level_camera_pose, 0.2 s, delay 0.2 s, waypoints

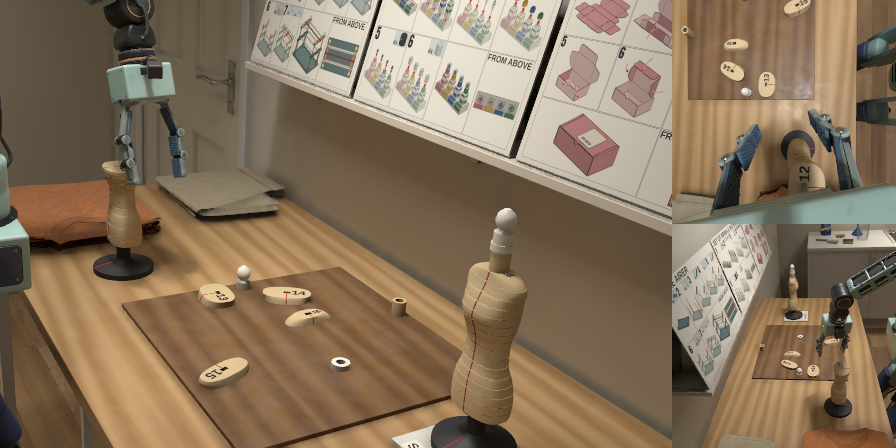R -285 416 1393, 21 96 -21, -70 -1 -72, 82. Base. Camera 634, 2 33 94, 100 -7 0
R429604598521596479430499428082 B500500500

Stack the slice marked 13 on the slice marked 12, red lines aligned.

R445613595516599493461500408092
